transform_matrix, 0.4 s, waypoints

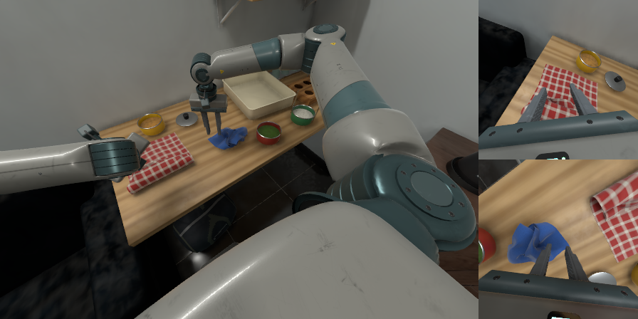R 601 -235 55, 0 0 -100, 61 79 0, 36. L 596 73 104, 71 7 -71, 40 -86 32, 60. Base. Head -34 54. Camera 117 -42 543, 49 -33 -81, -56 -83 0
right matrix: -0.791 0.612 0.002 0.601 0.612 0.791 -0.003 -0.235 -0.003 -0.001 -1.000 0.055; gripper: 0.036
left matrix: 0.585 0.399 0.706 0.596 0.504 -0.861 0.069 0.073 0.635 0.315 -0.705 0.104; gripper: 0.060
base: 0.000 0.000 0.000
head: -0.591 0.934

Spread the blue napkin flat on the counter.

right matrix: -0.791 0.612 0.001 0.601 0.612 0.791 -0.004 -0.235 -0.003 -0.003 -1.000 0.055
left matrix: 0.503 0.168 0.848 0.595 0.219 -0.974 0.063 0.047 0.836 0.154 -0.526 0.093
